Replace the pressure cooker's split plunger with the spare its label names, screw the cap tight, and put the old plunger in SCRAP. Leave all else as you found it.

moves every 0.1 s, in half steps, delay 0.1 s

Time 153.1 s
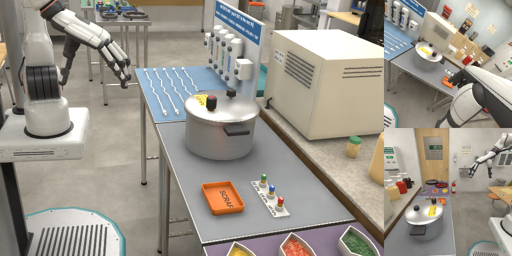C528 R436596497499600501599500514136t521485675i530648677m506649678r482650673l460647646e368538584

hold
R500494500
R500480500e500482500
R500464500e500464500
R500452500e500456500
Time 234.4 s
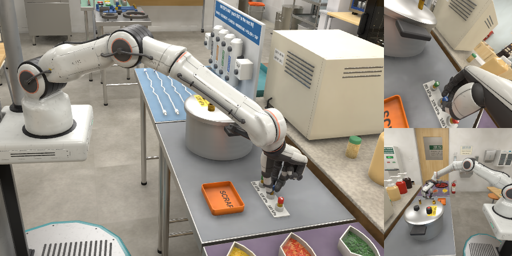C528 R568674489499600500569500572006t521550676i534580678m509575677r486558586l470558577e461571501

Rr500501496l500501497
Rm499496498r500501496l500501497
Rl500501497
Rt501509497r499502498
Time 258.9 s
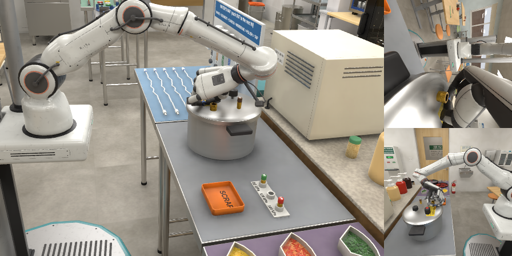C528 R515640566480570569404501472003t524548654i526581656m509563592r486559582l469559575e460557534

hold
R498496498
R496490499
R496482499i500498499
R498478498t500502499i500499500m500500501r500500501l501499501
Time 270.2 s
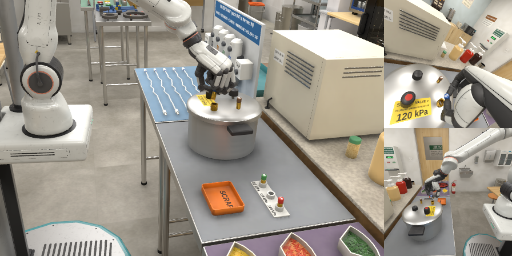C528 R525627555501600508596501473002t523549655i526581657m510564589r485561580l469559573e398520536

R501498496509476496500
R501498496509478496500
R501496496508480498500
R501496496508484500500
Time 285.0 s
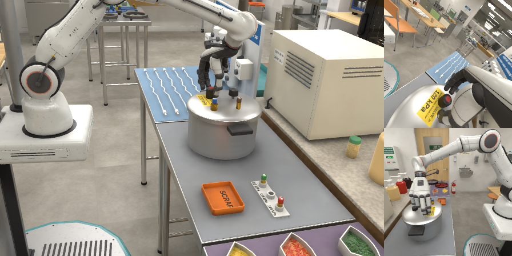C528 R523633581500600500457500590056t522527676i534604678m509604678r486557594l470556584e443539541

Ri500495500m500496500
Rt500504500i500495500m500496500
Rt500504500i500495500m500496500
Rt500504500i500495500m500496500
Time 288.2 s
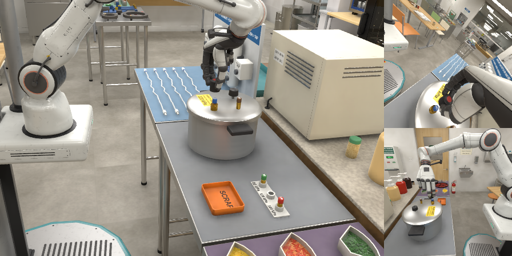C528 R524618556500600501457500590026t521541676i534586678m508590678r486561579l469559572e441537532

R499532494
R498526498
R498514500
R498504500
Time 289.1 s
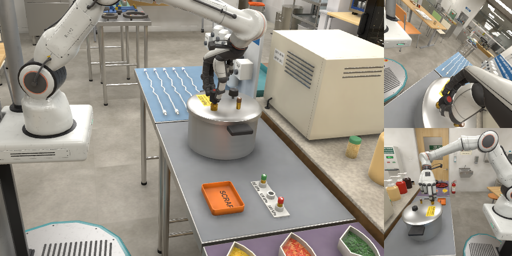C528 R524626555500600500457500590026t521541676i534586678m508590678r486561579l469559572e442538531

R498510500
R498508500
R498506498500508500500
R498504498500518500500
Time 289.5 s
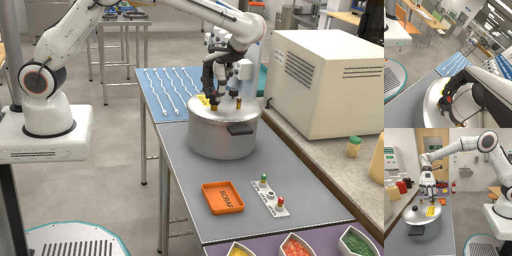C528 R524628555500600500457500590026t521541676i534586678m508590678r486561579l469559572e442538532

R498500498500528498500
R498500500500536498500
R498500500502544500500
R498500500502546500500
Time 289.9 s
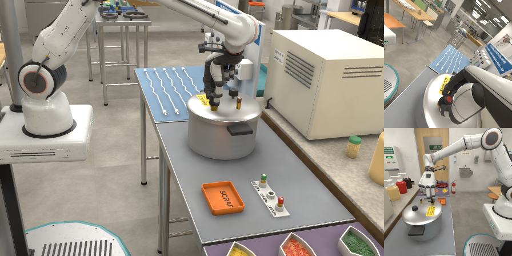C528 R524629556499600500484500599026t521541676i534586678m508590678r486561579l469559572e436534530

R498500500502542498500
R498498500500534498500
R498498500500522498500
R498498500500514498500
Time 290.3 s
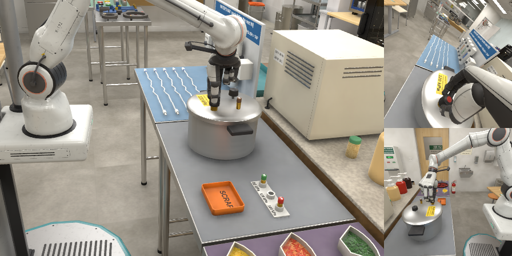C528 R524629556499600500509501600026t520541676i534586678m508590677r486561579l469559572e430530530

hold
hold
hold
R498498500500518498500t504525493m500489496
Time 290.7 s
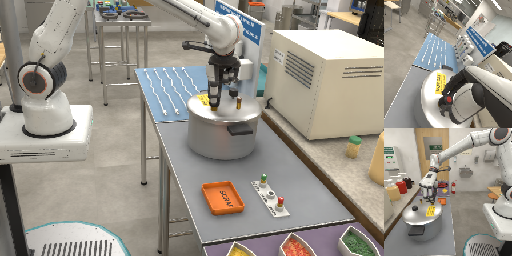C528 R524629556499600500513500599026t520541676i534586678m508590677r486561579l469559572e428529530

R498498500500542498500
R500498500502564498500
R500498502502578498500
R500498500500576498500
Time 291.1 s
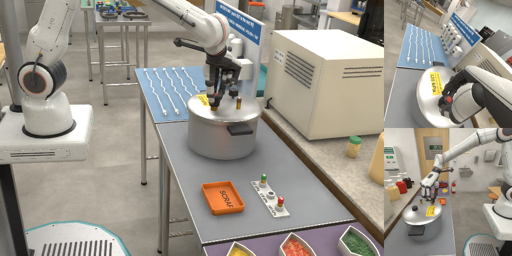C528 R524629556499600500554500584026t521541677i534586678m509590678r486561579l469559572e416524532

R500498500500566498500
R500498500500558498500
R500498500500552498500
R500498500500542498500
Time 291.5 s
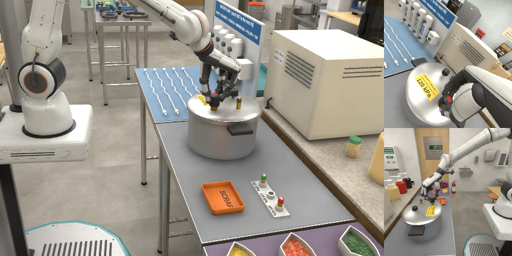C528 R524629556499600500583501555026t521541677i534586678m509590678r486561579l469559572e407521533

R500498500500536498500
R500498500498534498500
R500498500498534498500
R500498500500534500500
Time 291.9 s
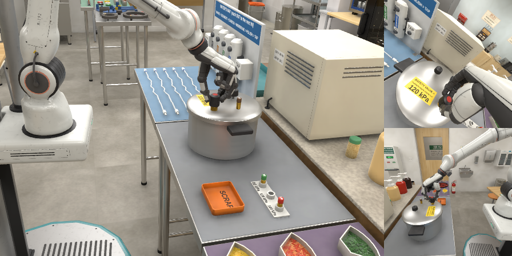C528 R525629556500600500597500526026t521541677i534586678m509590678r486561579l469559572e401520535

R500498500500532500500
R500498498500532500500t505525493
R500498498500534500500
R500498500498534500500
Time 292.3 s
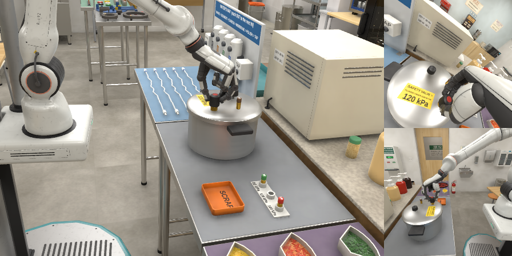C528 R525629556500600501600500501026t521541677i534586678m509590678r486561579l469559572e400520536

R500498500498532500500
R500498500500536500500
R500500498500548500500
R500498498498554500500
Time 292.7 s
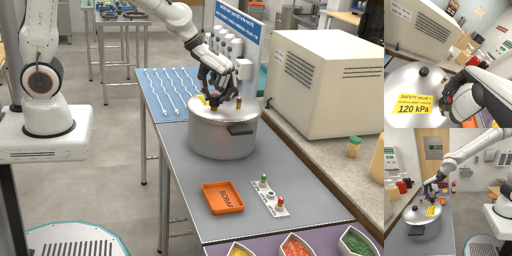C528 R525629556500600501596500472026t521541677i534586678m509590678r486561579l469559572e401520537

R500498498498558500500
R502500498498572502500
R502500498500588502500
R499500496500594502500
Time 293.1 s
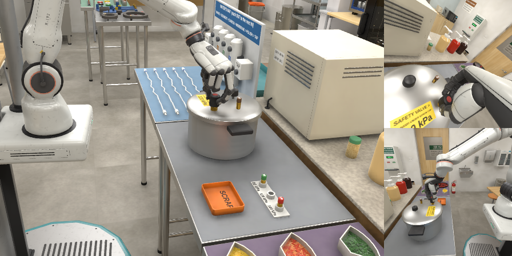C528 R526629556501600501568500426026t521541677i534586678m509590678r486561579l469559572e410522542

R499500496498596502500
R499500496499594504500
R499500496501594504500
R497500497501594504500
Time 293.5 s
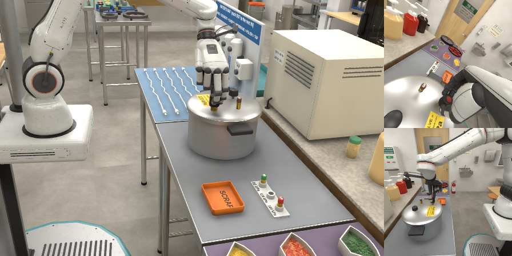C528 R526629555502600500502500400026t521541677i534586678m509590678r486561579l469559572e428531551

R497500497503596503500
R495500495503596503500
R495500495503596503500
R495500497502596502500
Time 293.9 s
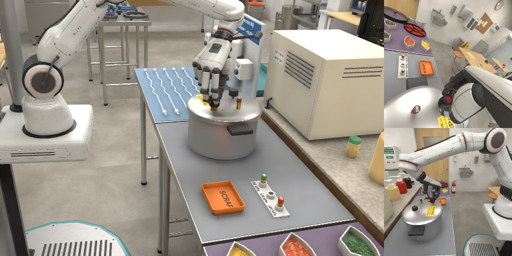C528 R525629554501600499443500418026t521541677i534586678m509590678r486561579l469559572e441540553

R493500497504596501500
R493500497504596501500
R494498499504594501500
R494498499504588501500
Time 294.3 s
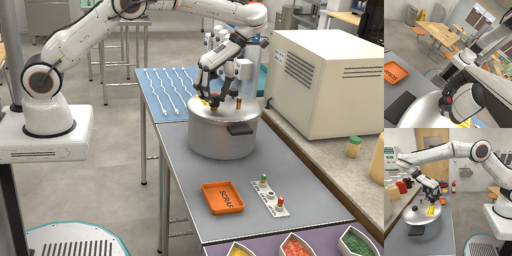C528 R525629554501600498401501485026t521540677i534586678m509589677r486561579l469559572e455551547

R496498499506582501500
R496498499506570501500
R496498499504558499500
R496498501504540499500
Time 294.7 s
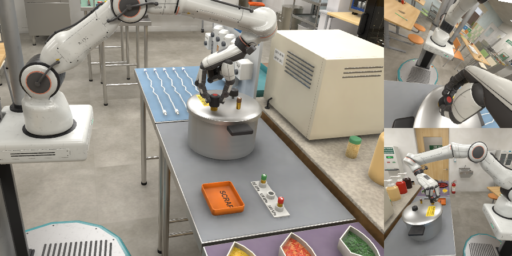C528 R524629555500600498406501533026t521540677i534585678m509589677r486561579l469559572e455551541

R496498499504522499500
hold
hold
Rt505525493i498488496
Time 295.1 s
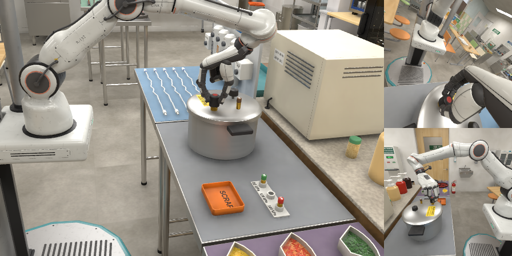C528 R524629555500600499412501547026t521540677i534585678m509589677r486561579l469559572e453549538

Rt502512497i499494498m500495498
Rt500499500i500501500m500500501
R498498498502496500500m500501500
R498498498502490500500t500499500i500502500m500502500
R498498498500474502500t500499500i500502500m500502500
R498498500500458502500t500497500i500503500m500503500
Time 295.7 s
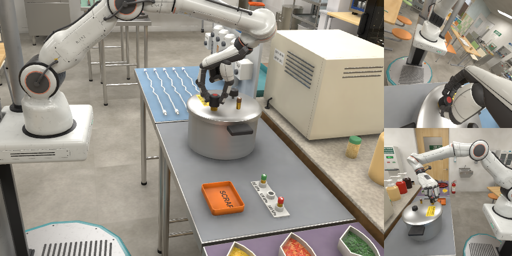C528 R524629554501600500409501541031t521538677i534588678m509592678r486561579l469559572e454550539

R500500502500442500500t500492500i500512500m500509500r500499502l500499502
R500500500500430500500m500507500r500497509l501497507
R500500500498418500500t501497500m500505500r500498507l501498505
R500500500498410500500t501501500r500499504l501498508
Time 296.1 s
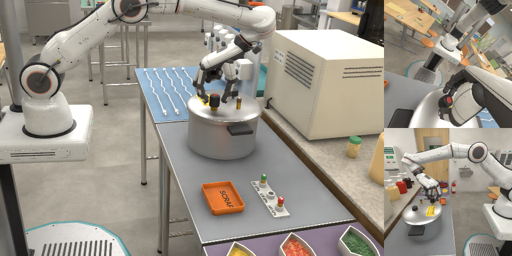C528 R524629554501600501400501495047t521530677i534599678m509599678r486558585l469557576e455552546

R500500500498404500500r500498505
R500500500496402499500t500502500l501499506
R500498502496402499500r500498504l501500503
R500496502498402500500r500500503
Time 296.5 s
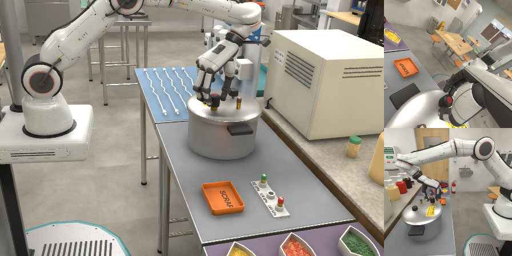C528 R525630554500600501429501430046t521532677i534600678m509600678r486556591l469555584e446543552

R500496502498402500500
R500496502500402498500r500501502
R500496502500402498500
R498496502500402498500
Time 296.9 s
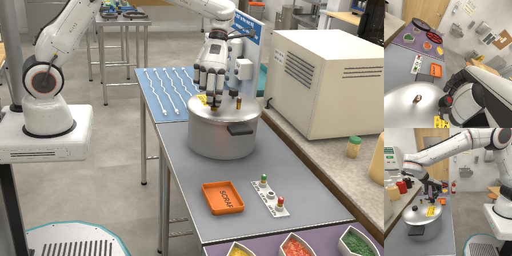C528 R526630555499600501496501400046t521533677i534600678m509600678r486557593l470556584e429531550

R498498502499404496500
R497498503499404496500
R495496503500404498500
R495496503502402498500
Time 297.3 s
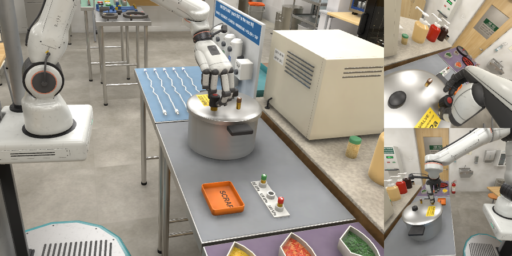C528 R526630555499600500557500418046t521533677i534600678m509600678r486557594l470556584e415524545

R496496501502416498500
R496496499502438498500
R498496498502454498500
R498498498502458498500
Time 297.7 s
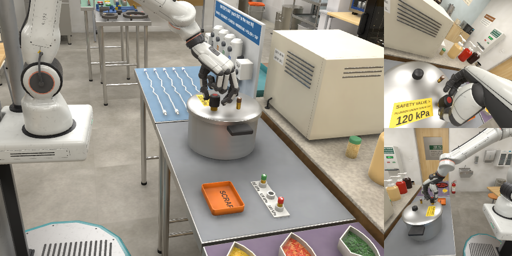C528 R526630556499600499596501471046t521533677i534600678m509600678r486557594l470556584e402520537

R498498498502458498500
R498498498502462498500
R500496498502466500500
R498498498502468500500
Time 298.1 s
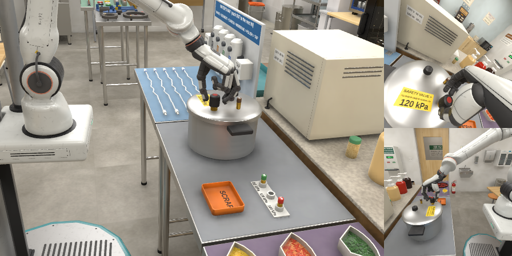C528 R525630556499600499600501502046t521533677i534600678m509600678r486557594l470556584e401520536

R498498498502468500500
R498498498502468500500
R500498498502468500500
R500498498502464500500
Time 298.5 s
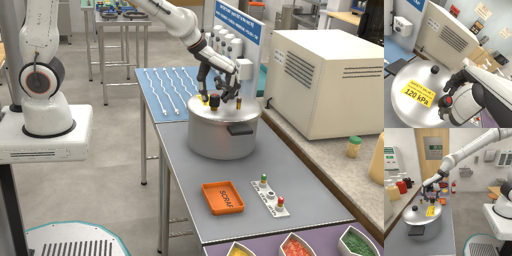C528 R525630556500600499596501526046t521533677i534600678m509600678r486557594l470556584e402520535

R498498498502460500500
R498498498502460500500
R500498498502460500500
R500498498502456502500
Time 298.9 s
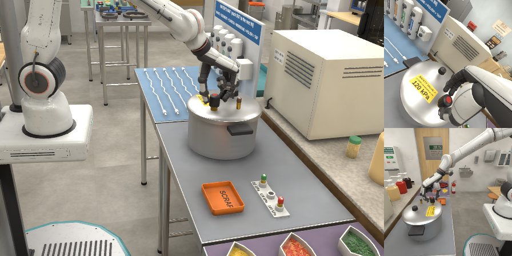C528 R525630556500600499584501554046t521533677i534600678m509600678r486557594l470556584e407521534

R498498498502444502500
R498500498502434500500
R498500498500424502500
R496500499500410502500
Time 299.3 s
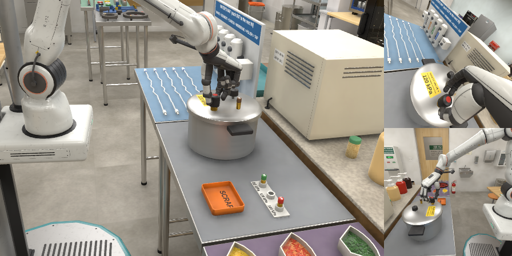C528 R525630556501600499552500585046t521533677i534600678m509600678r486557594l470556584e419525531

R497500497500404502500
R497500497501404504500
R497500497501416504500
R497500497501436504500
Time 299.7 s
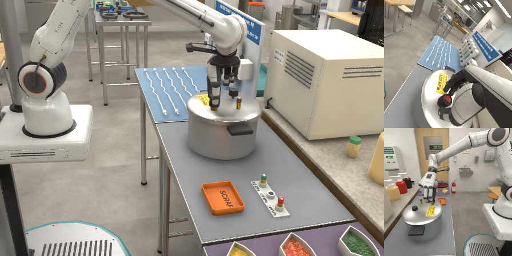C528 R524630556502600500483501599046t521533677i534600678m509600678r486557594l470556584e437534531

R498498498499458504500
R498500500499478504500
R498500500498490502500
hold
